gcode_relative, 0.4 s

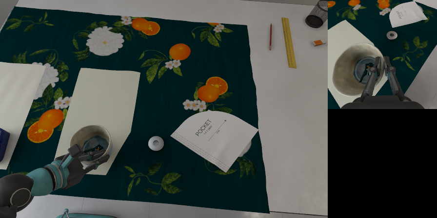R 427 -208 95, 54 -55 -64, -71 -70 0, 8. Camera 281 -385 736, 45 1 -89, 7 -100 3

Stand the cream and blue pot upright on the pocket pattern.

G91 G1 X8.3 Y-38.0 Z1.7 A-0.2 B0.1 C-2.7 S0.4
